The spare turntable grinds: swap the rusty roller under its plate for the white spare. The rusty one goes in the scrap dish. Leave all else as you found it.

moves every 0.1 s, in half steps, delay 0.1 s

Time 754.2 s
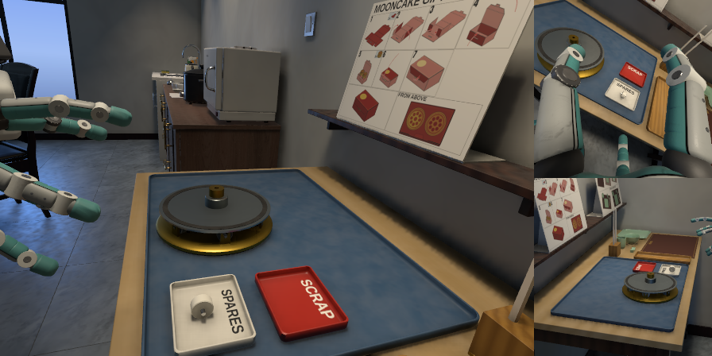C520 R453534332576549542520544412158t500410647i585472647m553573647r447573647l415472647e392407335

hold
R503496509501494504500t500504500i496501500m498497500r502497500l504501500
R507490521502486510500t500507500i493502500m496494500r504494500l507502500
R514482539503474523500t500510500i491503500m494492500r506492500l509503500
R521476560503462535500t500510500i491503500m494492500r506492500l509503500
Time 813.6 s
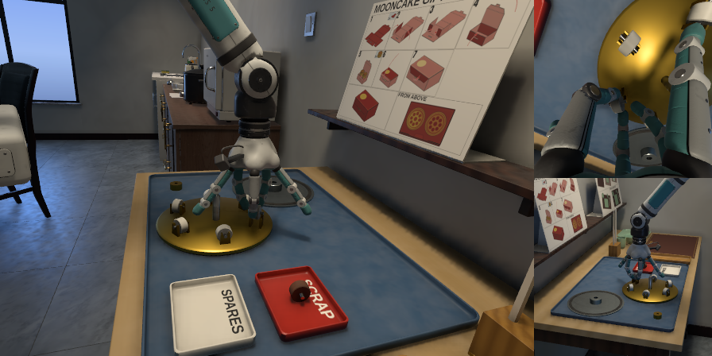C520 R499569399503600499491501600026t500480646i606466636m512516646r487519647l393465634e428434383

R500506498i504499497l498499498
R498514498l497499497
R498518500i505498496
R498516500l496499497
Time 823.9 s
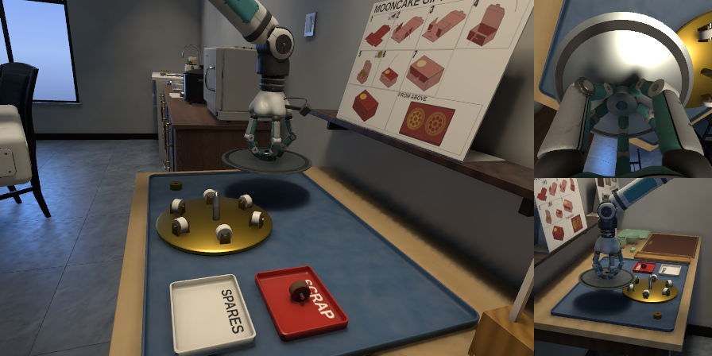C520 R503551442501600500400501499041t500471646i526492646m516522646r483524646l471490646e426436399

R439500397
R441500398
R441500398r513479488l523509488
R442498402
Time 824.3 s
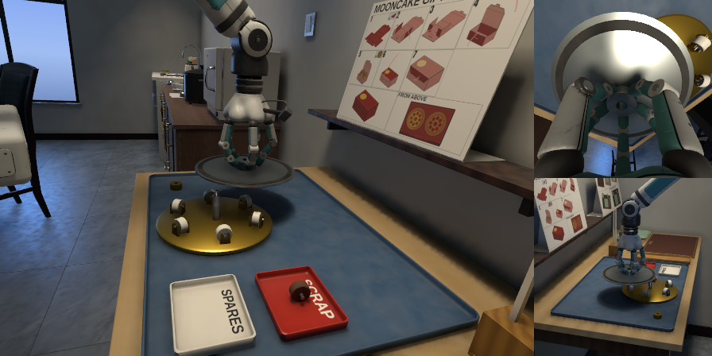C520 R490552420501600500400501499041t500471646i526492646m516522646r483524646l471491646e416427388

R447498411
R455500426
R470500449
R482498471
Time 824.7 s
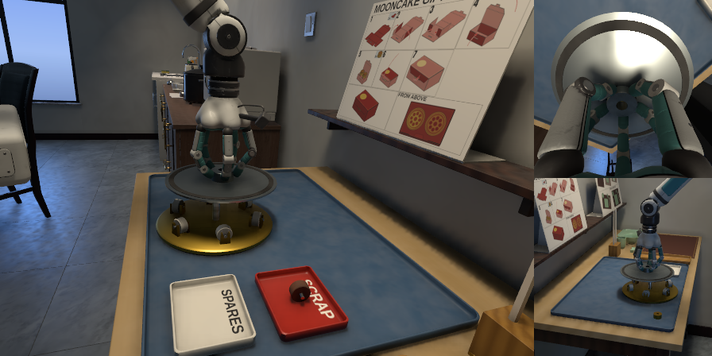C520 R481553404500600500400500499041t500471646i526492646m516522646r483524646l471491646e408422381

R494496487
hold
hold
hold
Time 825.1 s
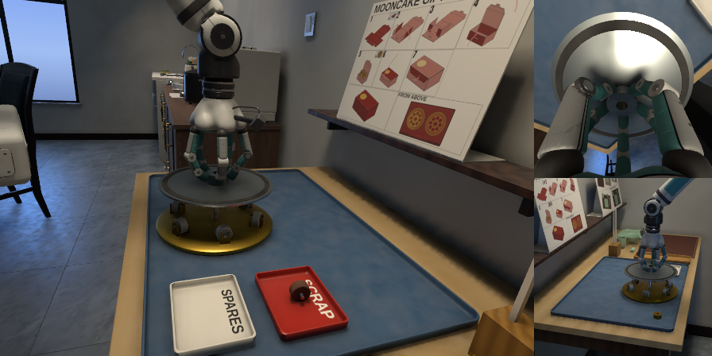C520 R480553403500600500400500499041t500471646i526492646m516522646r483524646l471491646e408422381

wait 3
R498496500
hold
hold
Rm487483490
hold
R498498498
R498512498
R496526497
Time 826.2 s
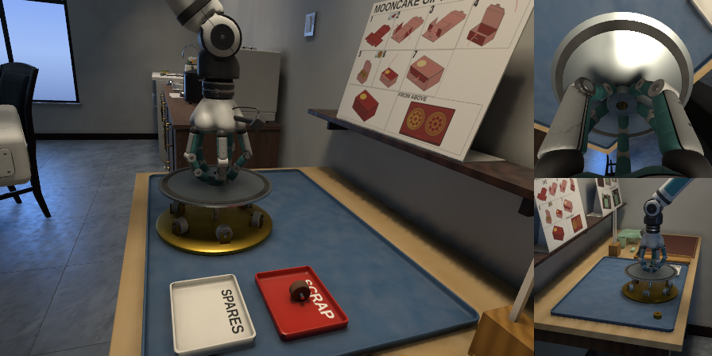C520 R480555403500600500400500499041t500471646i526492646m516522646r483524646l471491646e409423381

R496530497
R496526497
R498524498
R498524498
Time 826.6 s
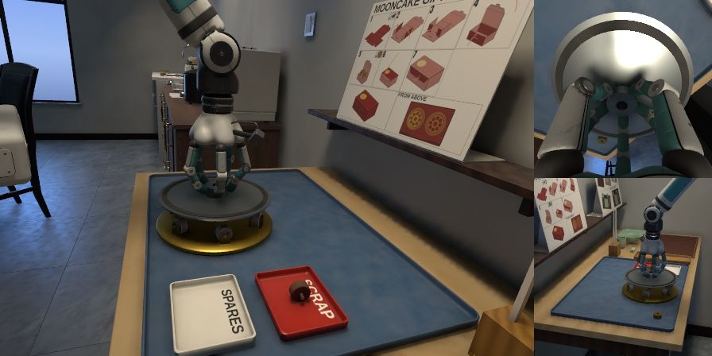C520 R480561403500600500400500499041t500471646i526492646m516522646r483524646l471491646e413425382

R498522498
R498518500
R498508500
hold
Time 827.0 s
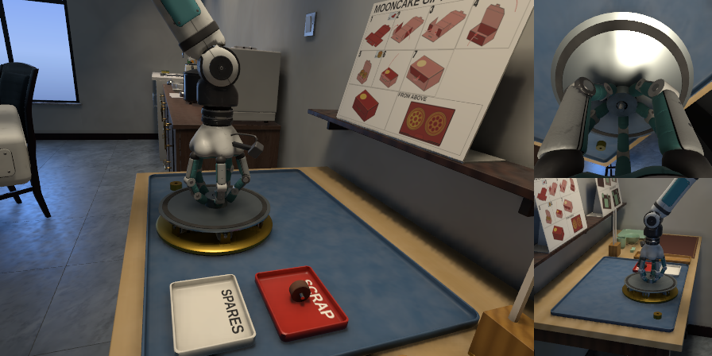C520 R480566403500600500400500499041t500471646i526492646m516522646r483524646l471491646e416426383

hold
hold
R498500498t501514494i482506491m489486492r511482491l520508490
Rt500506498i492503497m495494497r505492497l509504497
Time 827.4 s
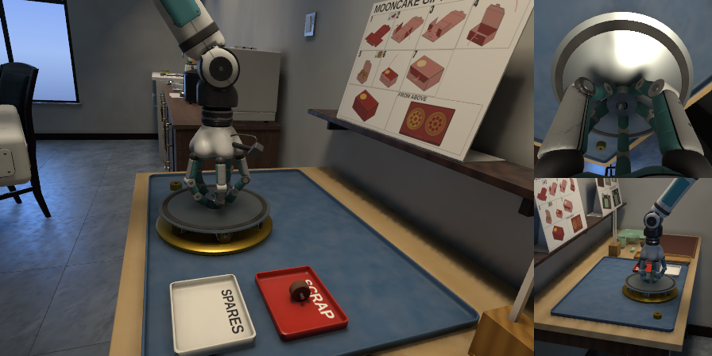C520 R480566403500600500400500499041t500471646i526492646m516522646r483524646l471491646e416426383

Rt500499500i500500501m500500501r500500501l500500501
Ri501500500m500501500r500501500l499500500
Rm500500499r500500499
Rt500500499i500500499m500500499r500500499l500500499
Rt500498499i502499499m501501499r499501499l498499499
Rt500494500i507497500m505506500r496505500l494498500
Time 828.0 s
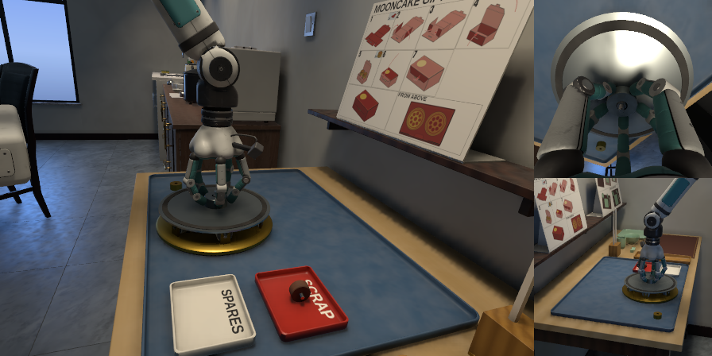C520 R480566403500600500400500499046t500469646i528491646m517524646r482526647l469490647e416426383

Rt500492500i508497500m506508500r495506500l493497500
Rt500495500m504506500r496504500l496498500
R500496500t500498500i503499500m502502500l499500500
R500486500l501501500
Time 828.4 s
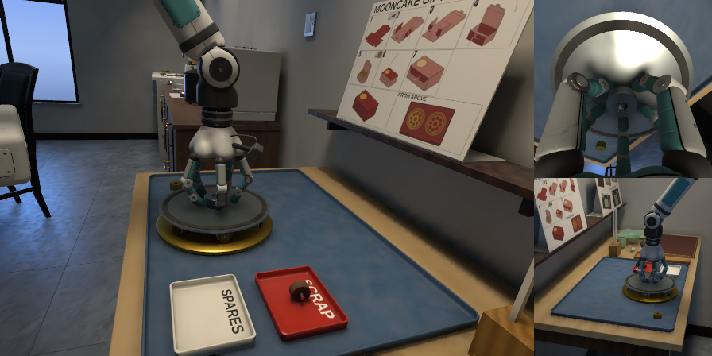C520 R480566403500600500400500499060t500462646i536488646m522531646r478531647l463488646e416426383

R498474500r500499500
R496466501l501500500
R491464505
R479458521503498496500t500503500i497501500m498497500r502497500l504501500
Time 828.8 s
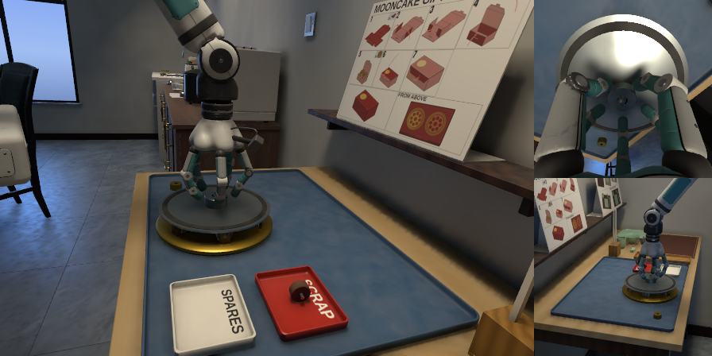C520 R480561403500600500400500499060t500462646i536488646m523531646r477531646l464488646e412424382

R461454542504498490500t500504500i496501500m497497500r503496500
R439466565509500483500l504501500
R425484581514500478500t500504500i496501500m497497500r503496500l504501500
R417496588518498476500t500502500i499501500m499499500r501500500l501500500
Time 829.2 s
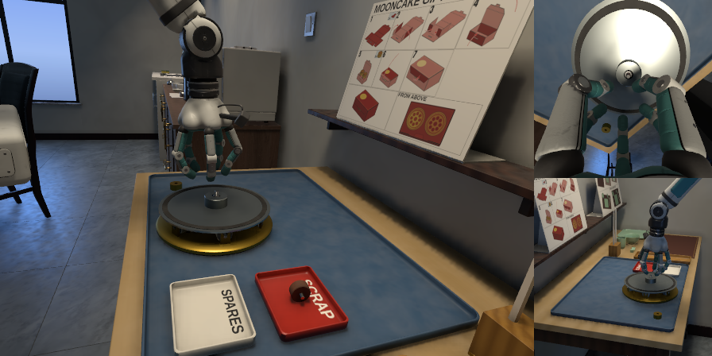C520 R470554414509599504400509499052t500465646i533489646m520528646r480527646l468489646e397419381

R417498590520496479500t500503499i495502498m497496498r504495498l505502498
R417500590518496487500t500499500i500500501m500500501r501500500l500501500
R419500591517498497500t500500501i500500501m500500501r500499500l501500500
R419504591514498502500t500506498i493502497m495494497r505494497l508502497
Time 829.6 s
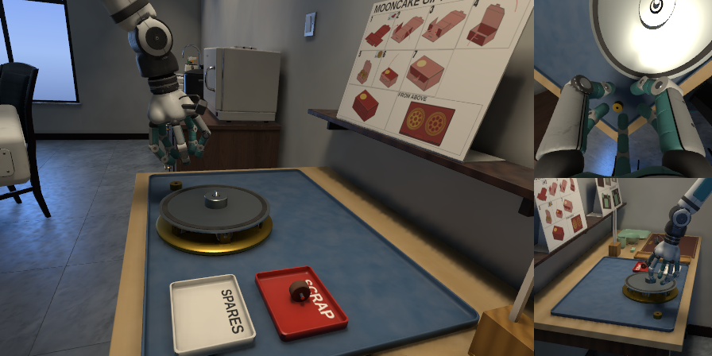C520 R453553433522596517403523499047t500467646i530490646m519526646r482525646l470491646e386417380

R421512589509496505500t500513495i483505492m489485492r510486492l517505492
R438530571507496507500t500500501i500500501m500500501r499501501l499500501
R460548546
R480548523504498503500
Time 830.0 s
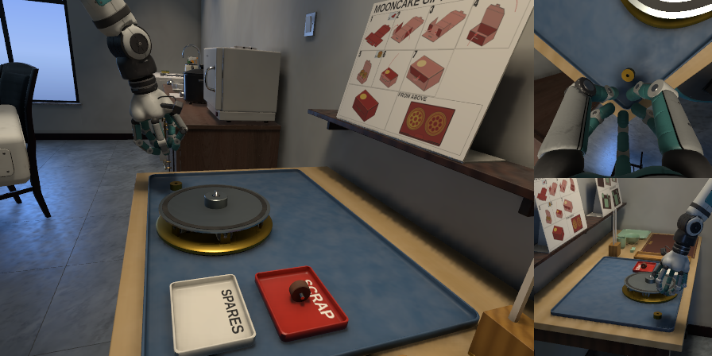C520 R438558450519596523402520498033t500473645i523492644m514519644r486519644l478493643e389418388

R493534507502498502500
R498516498
R500504498
hold
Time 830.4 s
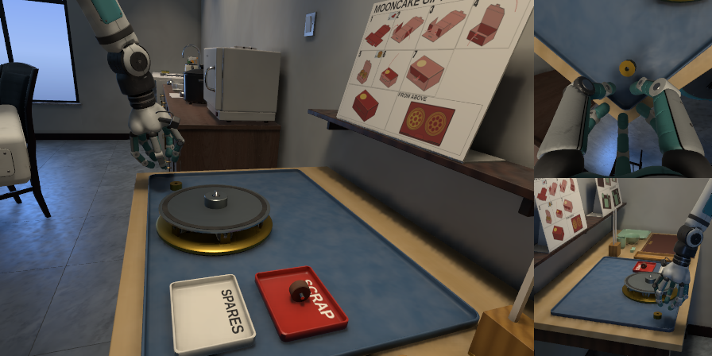C520 R436564452517596523402519497045t500469647i529491647m518525647r482524646l471491646e392420392

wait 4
R501498496
hold
hold
hold
R524508492487500508500
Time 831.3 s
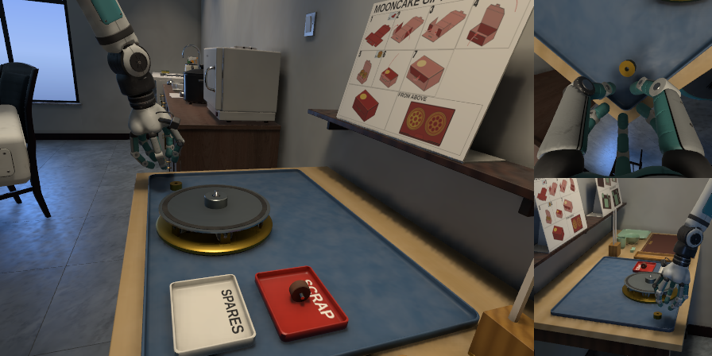C520 R436564452517596523402519497045t500469647i529491647m518525647r482524646l471491646e391420392

R545518485473500518500
R553534484468500525500
R545544487472500524500t500503500i498501500m499498500r501499500l501500500
R526546490481500515500t500506500i495502500m497495500r503496500l504501500
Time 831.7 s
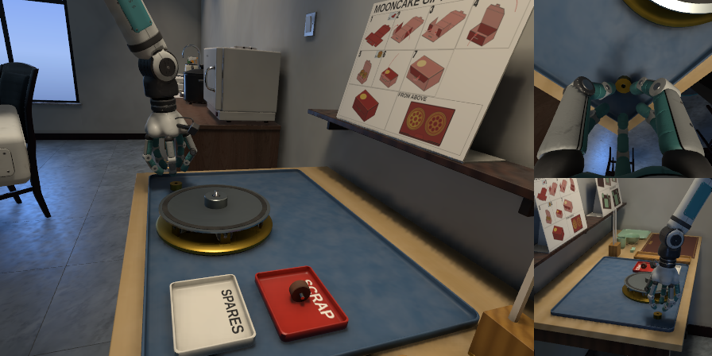C520 R445571449502600503400502495045t500469647i529491647m518525647r482524646l471491646e404426402

R507538493i495502500
R499528496t500506499i494502499m497495499r503496500l504501500
R498520498t500506500i494502500m496495500r503496500l504501500
R500512498t500505500i495501500r503496500l504501500
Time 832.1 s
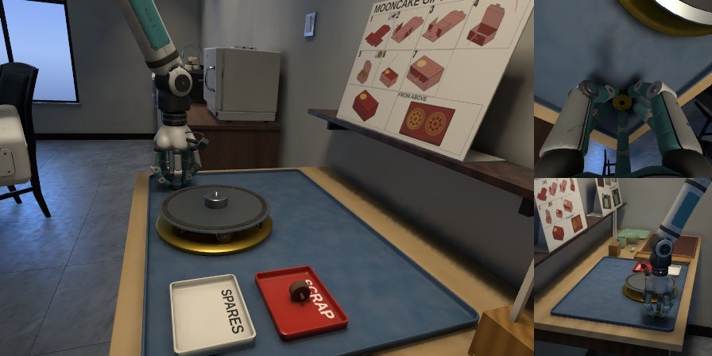C520 R446578448500600500400500495031t500477647i523493647m514519647r485520647l475492646e409430407

Rt500505500i495501500m497496500r500500499l504502500
Rt500500499i495502500m499499500r500501500l499500500
Ri495502500l499500500
Rt500503499i497501499m497496498r502497499l504501499
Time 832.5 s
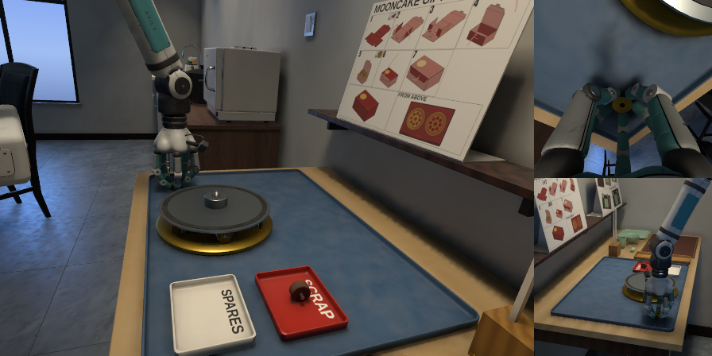C520 R447578448500600500400500495030t500479646i518494648m513518648r485521647l476492647e409430407

Rt500508497i493502495m494492495r505492496l510503496
R498496500t500511496i488504493m491488493r508489494l514505494
R498480500t500509496l513504494
R500458498502500498500
R501432496507500493500i490503494
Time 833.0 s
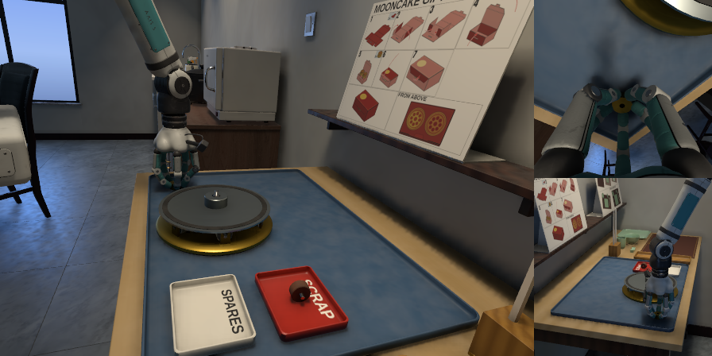C520 R446576449500600500400500495026t500481646i517495646m512517647r486520647l477493647e407428405

R502414490514500486500t500509496i489504494m491488493r508489494
R512404474522500477500t500510495i487504493m490487492r509488493l515505493
R528406452525500471500t500511495i486505492m489485491r510486492l516506492
R546434426521500469500t500512494i485505491m489485490r511486491l517506491
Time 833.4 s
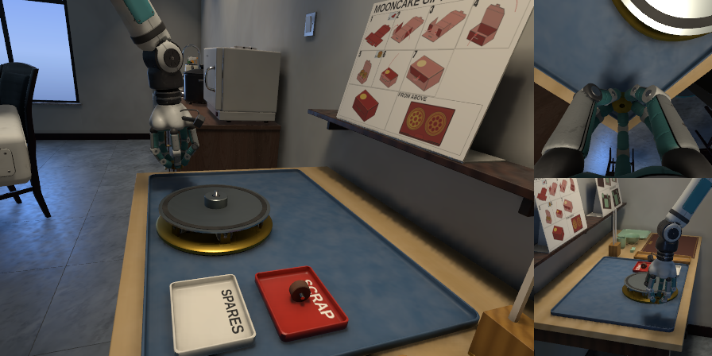C520 R449558446513598512401513496026t500481646i517495646m512517647r486520646l478493647e392419387

R561468408515500470500
R570492400504502476500
R573500398494502487500
R575504398485502504500
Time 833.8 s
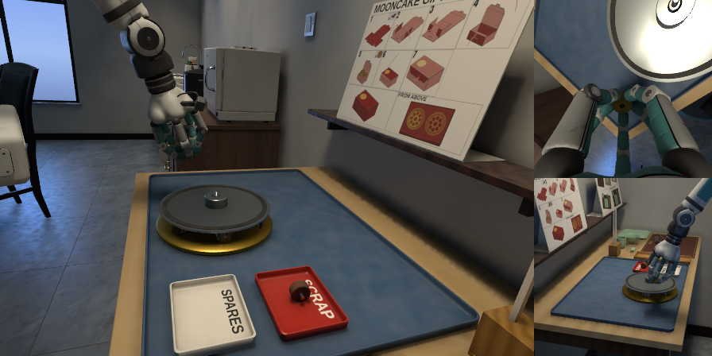C520 R462551427531593520405532498026t500481646i517495646m512516647r486520646l478493647e387417378

R574506402479502521500
R568506415477500533500i486505492
R555506432478500537500
R538506453483500534500
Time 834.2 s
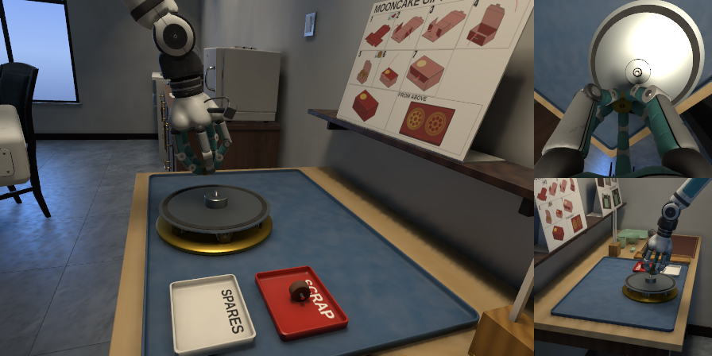C520 R477553408516598507401516495026t500481646i517495646m512516647r486520646l478493647e401420380

R520504473488500526500
R508500487494500515500
hold
hold
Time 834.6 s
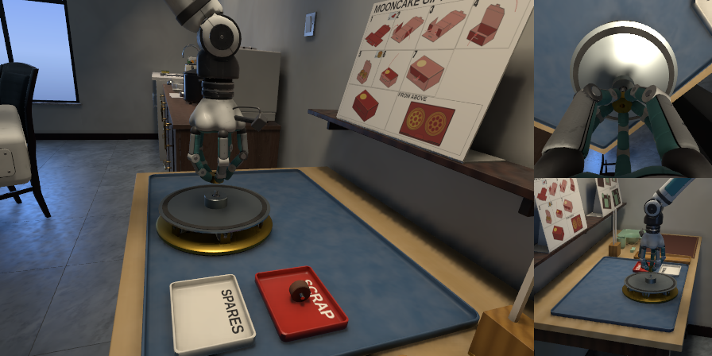C520 R480553403500600500400500494026t500481646i517495646m512516647r486520646l478493647e408422381

hold
hold
Rt500512493i487505492m488486490
hold
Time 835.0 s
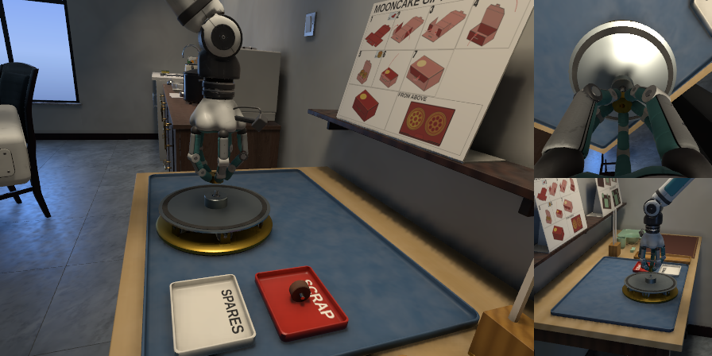C520 R480553403500600500400500494026t500481646i517495646m512516647r486520646l478493646e408422381

R498500500
hold
hold
Ri488505493
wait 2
R501508496
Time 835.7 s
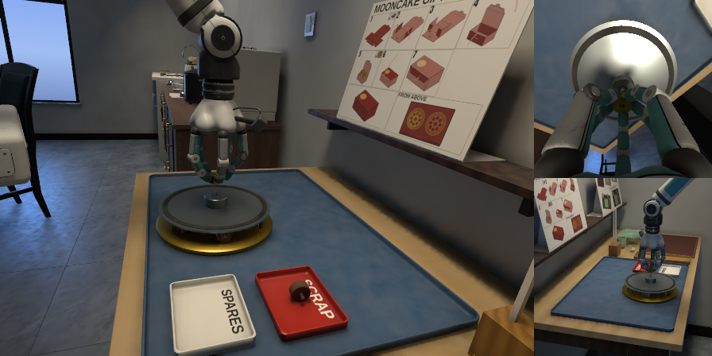C520 R480554403500600500400500494026t500482646i517495646m512516647r486520646l478493646e408422381

R501520494
R501522496
R498518498
R498514498
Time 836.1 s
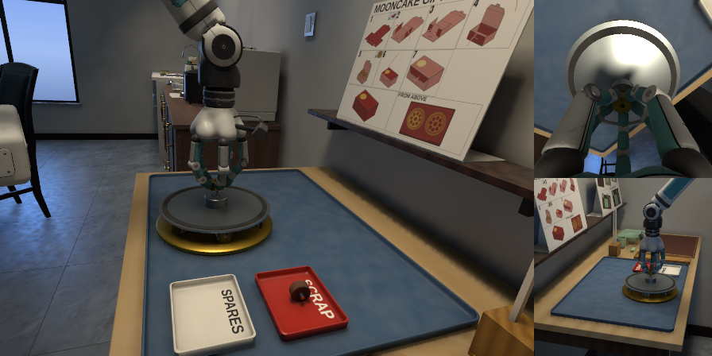C520 R481558403500600500400500494026t500482646i517495646m512516647r486520646l478493646e411424382

R498512498
R498508498
Ri489505494m487486490l517507490
hold
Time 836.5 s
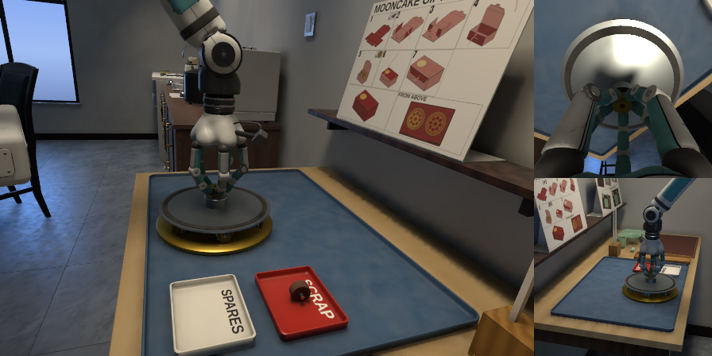C520 R481560402500600500400500494026t500481646i517495646m512516647r486520646l478493646e413424382

hold
R498498500500544498500
R498498500500588498500
R498498500500606500500
R498498500502606500500
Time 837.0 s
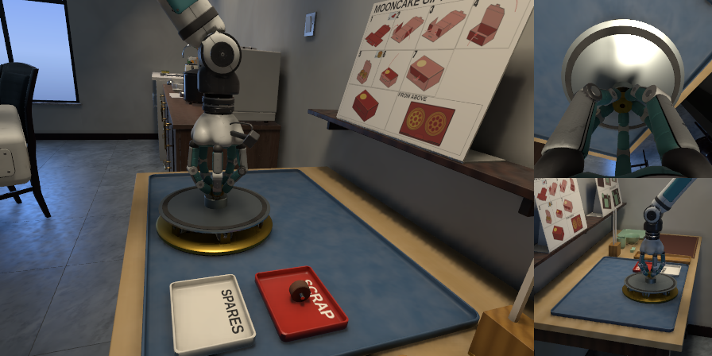C520 R480560402500600500406500534026t500481646i517495646m513516647r487520646l478493646e413424382

R500498500500606500500
R500498500500606500500
R502498500500606498500
R502498500500606498500
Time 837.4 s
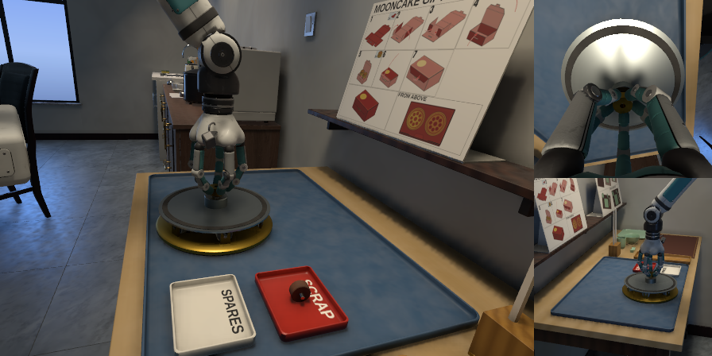C520 R480560402500600500457500590026t500482646i517495646m513516647r487520646l478494646e412424382

R504498501500606498500t501513493m485487489r509485491l516505491
R504498499500606500500
R504498499500608500500
R507498497500608498500
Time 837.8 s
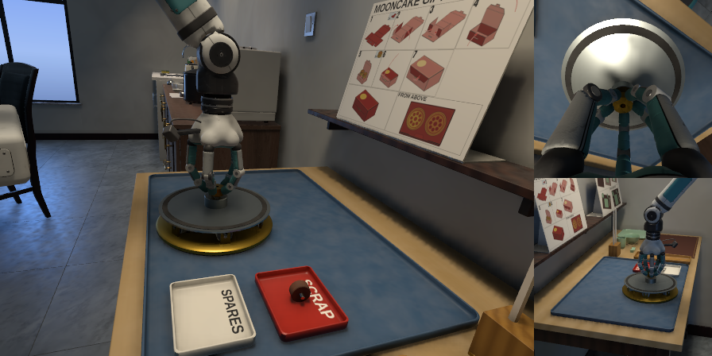C520 R480560403499600500533501595026t500482646i518495646m513517647r488520646l479494646e413424382

R507498497500606498500
R507498497500606498500t501513493i488507493r508485492l515505492
R507498495500606498500
R505498495500606500500
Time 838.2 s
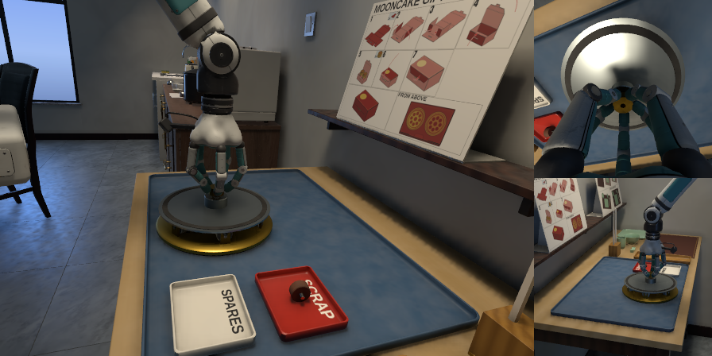C520 R480560403500600500590500544026t500482646i518495647m513517647r488520646l479493646e413424382

R505498493500606500500
R505498493498608500500t501513493m484487489
R505498493498608500500t501513493r507486492
R504498490500606500500t501513492
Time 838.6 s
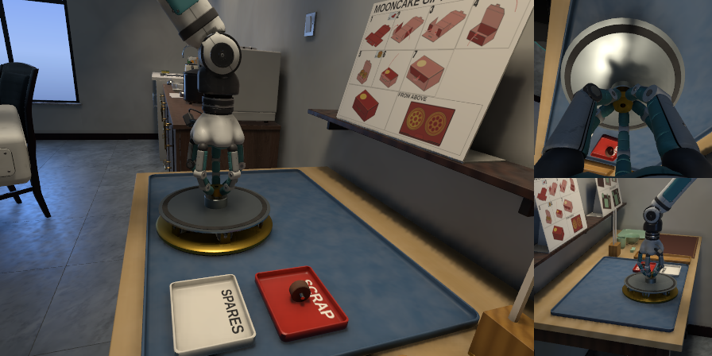C520 R480560404499600500595501468026t500481646i518495647m513516647r488519646l479493646e413425383

R502498490500606498500t501513493
R502498490498606500500t501514493
R500498490498606500500t502514493m484488490r508487493
R499498492500606500500t502514493
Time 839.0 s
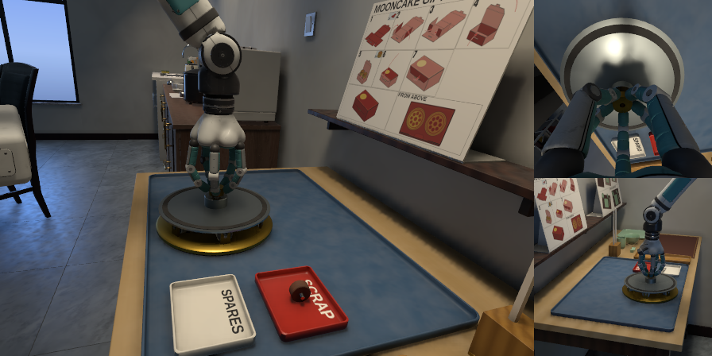C520 R481560404500600500545500411026t500480646i518494647m513516646r487519646l479492646e413424382

R499498492500606500500t502514493
R497498491500606502500t502514493i488506494
R497498491498606502500t502514493m485487490
R497498493498584500500t501508496i494503497m492493495r505493496l509504496
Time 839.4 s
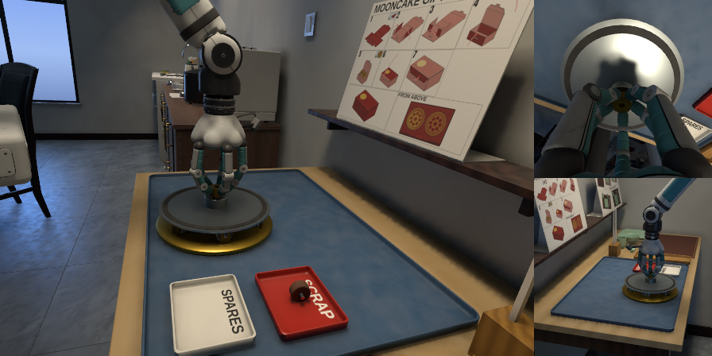C520 R481560403500600501469501405026t500481646i517495646m512516646r486519646l478492646e413425382

R495498495500538500500t500501500i500501500m499499500r501499500l501501500
R495498495500484500500t500499500i501500500m501500500r500501500l500500499
R497500495500436500500m500501500l500500499
R496500497498404500500t500500499i501500499m500501499r500501499l500501499
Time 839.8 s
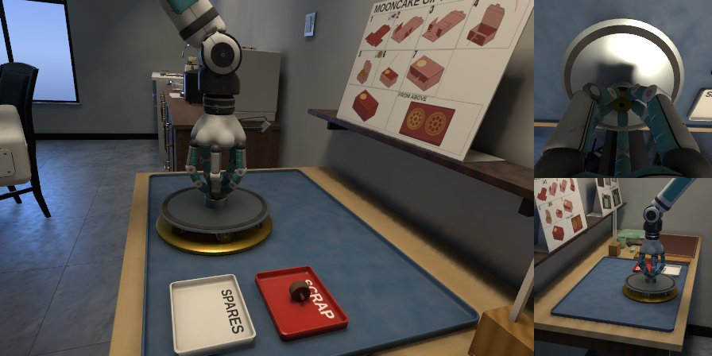C520 R481560403500600501455501411029t500478647i519494647m513517647r485520647l476491647e413424382

R496500497498392502500t500500499m501501499l499501499
R496500497500390502500t500497499i504499500m503504500r498504500l496500500
R496500497500390500500t500495499i508497499m504505500r497504500l495499500
R498500498500392500500t500495499i508497499
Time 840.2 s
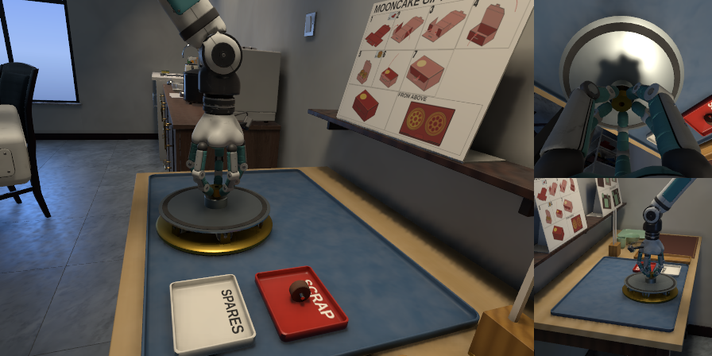C520 R481561403500600500529500404034t500475647i522494647m514519646r484522646l474491646e413424382

R498500498500394500500t500497500r499501501l499500501
R500500498500394500500i501499501r500499501
R498498500500394500500i499500501l502501500
R498498500500394500500r501499500
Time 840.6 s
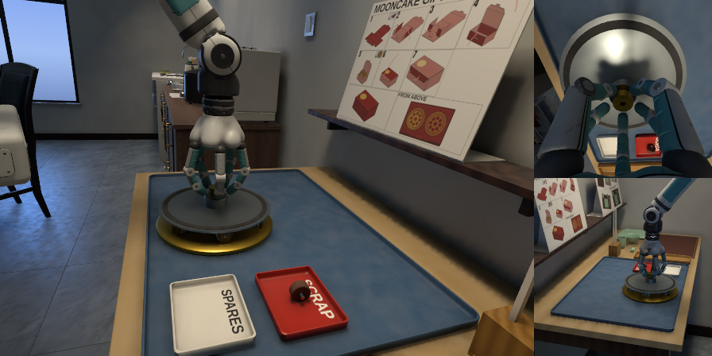C520 R480561403500600500588500453041t500471646i528491646m516522646r483523647l472491647e413425382

R498498498500394500500t500501500
R498498498500394500500
R498498500500394500500
R498500500500394500500
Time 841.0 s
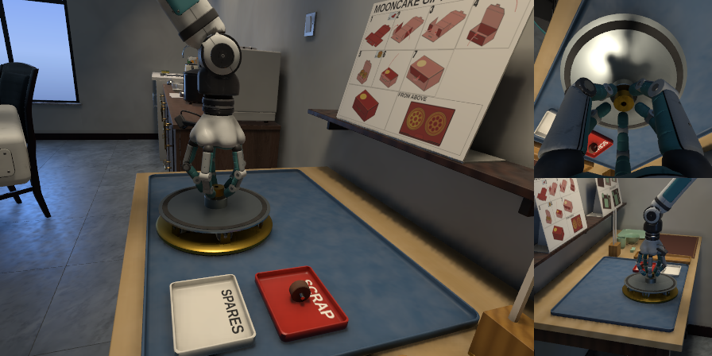C520 R480561403500600500596500529040t500472646i527491647m516522646r483523647l473491646e413424382

R498500498500394500500
R498498498500394500500
R500498500500394500500
R498498500500392500500
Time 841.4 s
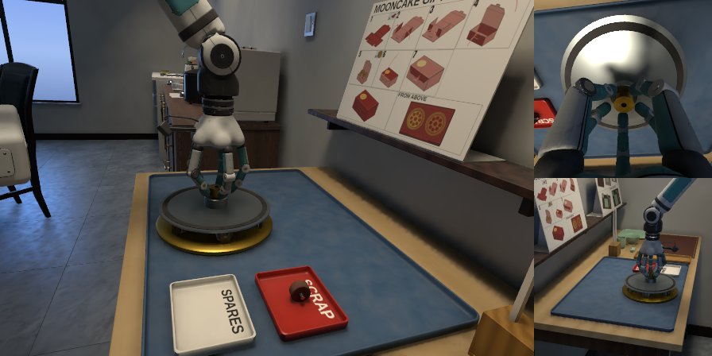C520 R480561403500600500548500588040t500472646i527491647m516522646r484523647l473491646e413424382

R498500500500392500500
R498500498500394500500
R498500498500394500500
R498498498500394500500
